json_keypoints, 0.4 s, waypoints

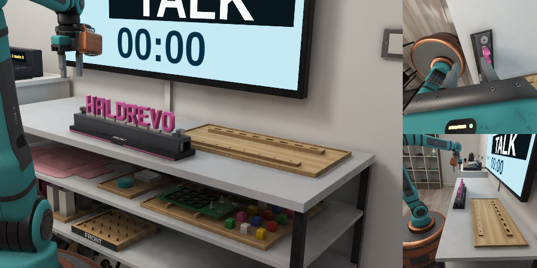R 266 379 203, 0 0 -100, 89 45 0, 49. Base. Camera 14 -1197 416, 40 88 -25, 91 -41 3
{"arm": {"points": [265.3, 379.7, 323.1, 234.9, 363.8, 203.0, 296.8, 394.9, 203.2]}, "base": [0.0, 0.0, 0.000]}

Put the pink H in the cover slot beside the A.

{"arm": {"points": [260.2, 379.8, 324.0, 229.2, 364.1, 204.0, 291.1, 395.3, 204.0]}, "base": [0.0, 0.1, 0.000]}
